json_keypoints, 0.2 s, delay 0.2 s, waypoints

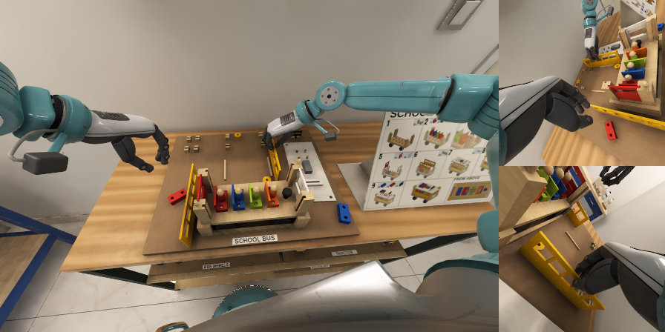R 528 -219 98, 25 1 -97, 21 97 7, 2, tips 15 38 124, 24 55 125, 6 56 125. L 437 108 214, 1 0 -100, -64 76 -1, 14, tips 14 -32 125, 24 -62 126, 6 -61 125. Base. Head -16 50. Camera 151 -22 484, 62 -18 -77, -28 -96 0
{"right": {"points": [497.5, -220.6, 213.6, 525.5, -230.1, 96.8, 530.2, -208.7, 98.2], "thumb": [15.1, 38.5, 124.2], "index": [23.8, 55.1, 125.4], "middle": [6.2, 55.7, 125.2]}, "left": {"points": [435.9, 108.5, 334.0, 425.8, 121.3, 213.9, 448.0, 95.1, 214.2], "thumb": [14.5, -32.2, 124.7], "index": [24.3, -61.7, 125.9], "middle": [6.2, -61.4, 125.0]}, "base": [0.0, 0.0, 0.000], "head": [-0.286, 0.873]}

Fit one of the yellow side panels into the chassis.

{"right": {"points": [497.7, -221.3, 214.9, 525.9, -229.9, 98.1, 530.2, -210.4, 99.5], "thumb": [16.0, 42.9, 122.6], "index": [23.6, 53.3, 124.9], "middle": [6.1, 53.8, 124.5]}, "left": {"points": [436.1, 108.1, 334.2, 425.9, 121.1, 214.1, 448.2, 94.7, 214.4], "thumb": [14.7, -32.2, 124.7], "index": [24.3, -61.8, 125.9]}, "base": [-0.2, -0.2, 0.000], "head": [-0.283, 0.872]}
